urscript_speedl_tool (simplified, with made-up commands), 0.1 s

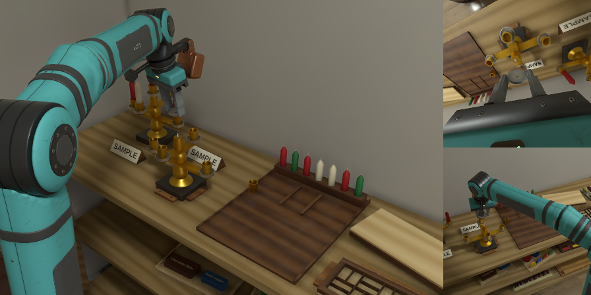R -130 533 1103, 15 98 13, -67 1 74, 40. Camera 782, -1 51 86, 100 2 0

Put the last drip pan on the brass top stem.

speedl(in_tool([0.017, -0.008, 0.085, 0.00, 0.00, 0.00]), a=5)
rq_move(253)
